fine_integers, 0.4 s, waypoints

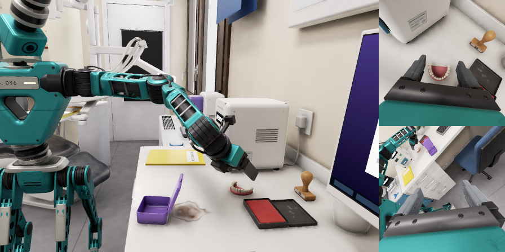R 390 -91 278, 16 80 -58, 82 -44 -37, 94. L 383 714 67, -40 63 -66, 83 55 2, 73. Camera 1045 465 358, -96 14 -23, 14 99 2
39022,-9097,27797,-20632,-9981,-7141,9400,38340,71391,6701,-11067,-20785,-5187,7290

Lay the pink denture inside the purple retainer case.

39019,-9096,27795,-20635,-9981,-7142,9400,37592,72559,2716,-10702,-21487,-4331,8378
